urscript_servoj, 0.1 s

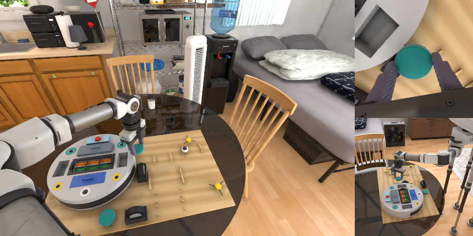R joints -42 105 101 98 77 77 -99, 761 -53 123, 0 -1 -100, 72 -70 1, 52. Torso joints 592. Base. Camera 250 -32 656, 73 -30 -61, -37 -93 0
servoj([-0.7412, 1.8260, 1.7596, 1.7180, 1.3352, 1.3442, -1.7279])
rq_move(134)
set_torso([0.592])
set_base([0.000, 0.000, 0.0000])

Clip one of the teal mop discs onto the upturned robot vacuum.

servoj([-0.7277, 1.8072, 1.7668, 1.5527, 1.3243, 1.3690, -1.6151])
rq_move(157)
set_base([0.000, 0.000, 0.0001])
